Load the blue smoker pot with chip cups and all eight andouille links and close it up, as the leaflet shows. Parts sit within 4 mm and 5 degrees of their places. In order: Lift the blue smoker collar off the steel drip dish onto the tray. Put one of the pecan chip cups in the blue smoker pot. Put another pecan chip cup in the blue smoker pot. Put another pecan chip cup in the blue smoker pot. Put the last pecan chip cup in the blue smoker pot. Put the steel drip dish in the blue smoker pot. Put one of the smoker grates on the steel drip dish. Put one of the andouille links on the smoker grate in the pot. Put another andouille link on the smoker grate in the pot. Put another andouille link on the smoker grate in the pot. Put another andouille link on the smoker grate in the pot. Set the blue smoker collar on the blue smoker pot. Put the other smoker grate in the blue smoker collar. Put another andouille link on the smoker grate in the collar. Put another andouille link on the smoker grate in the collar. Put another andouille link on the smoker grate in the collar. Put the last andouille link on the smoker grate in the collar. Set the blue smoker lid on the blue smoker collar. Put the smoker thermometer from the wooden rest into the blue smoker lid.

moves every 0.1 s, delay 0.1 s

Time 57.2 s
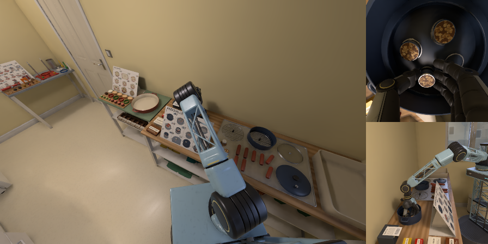C548 R523722477494600497549500413031t500472676i530523676m500526678r470527678e506594383

R502506501
R501506500
hold
R500501500
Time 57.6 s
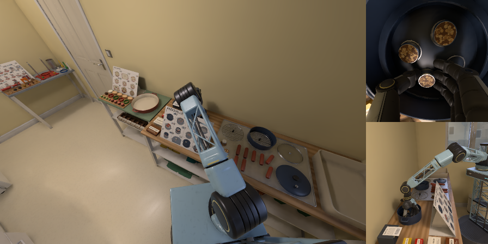C548 R523724478494600497549500413031t500472676i530523676m500526678r470527678e507595383

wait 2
Rt500504499m500497499r500496499
R500499500t500501500m500499500r500499500
R500498500t500499500i500501500m500501500r500501500
R500495500
R500485500t500499500i500502500m500501500r500501500
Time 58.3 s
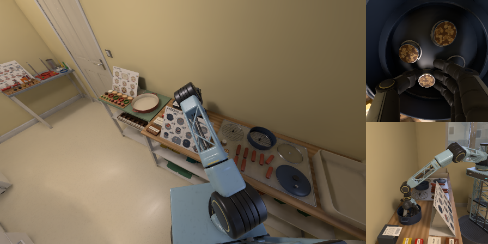C548 R523724478494600497549500413033t500471676i530523676m500527678r470528678e507595383

R500472500t500499500i500502500m500502500r500501500
R500459500t500498500i500503500m500502500r500502500
R501453499i500502500
R505458493i500502501r500501500
